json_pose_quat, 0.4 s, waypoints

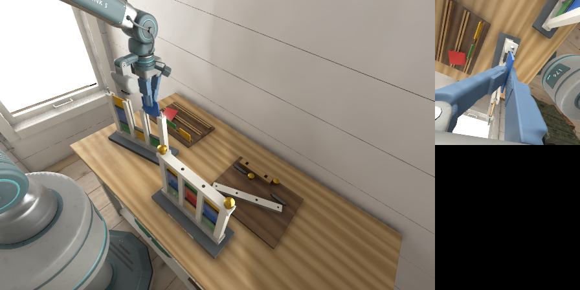R 492 -8 1033, -2 0 -100, -99 -13 2, 3. Base. Camera 91 -517 1500, 60 32 -73, 56 -82 11
{"arm": {"position": [0.492, -0.008, 1.033], "rotation": [0.009, 0.751, -0.660, -0.007], "gripper": 0.003}, "base": [0.000, 0.000, 0.000]}

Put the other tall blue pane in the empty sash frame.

{"arm": {"position": [0.492, -0.007, 0.959], "gripper": 0.000}}
